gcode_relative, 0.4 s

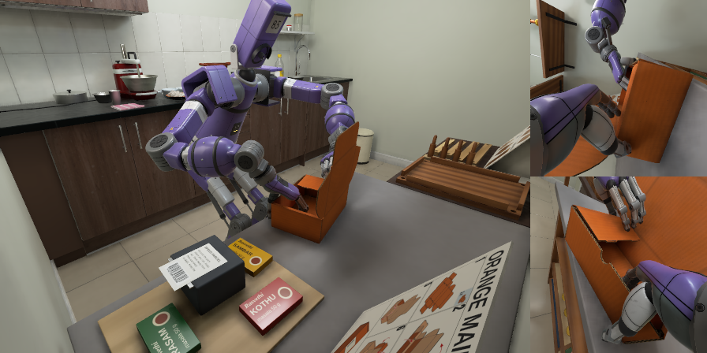R 524 -328 777, 0 -2 -100, 83 56 -1, 73, tips 15 3 125, 21 91 125, 4 91 125, -12 91 122. L 612 -157 838, 59 -47 -66, 27 88 -39, 55, tips 14 -17 126, 20 -84 127, 4 -89 125, -12 -93 121. Base. Camera 889 -926 1238, -54 73 -43, 81 59 0

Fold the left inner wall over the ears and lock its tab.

T1 G91 G1 X0.0 Y0.0 Z0.0 A0.0 B0.0 C0.0 S75.2
T2 G91 G1 X-4.1 Y-3.2 Z-11.3 A8.4 B0.4 C7.0 S61.5
T2 M100 (thumb) -1.3 19.1 1.1
T2 M100 (index) 0.8 -8.4 -0.9
T2 M100 (middle) 0.0 -3.4 0.0
T2 M100 (ring) 0.1 4.1 0.0
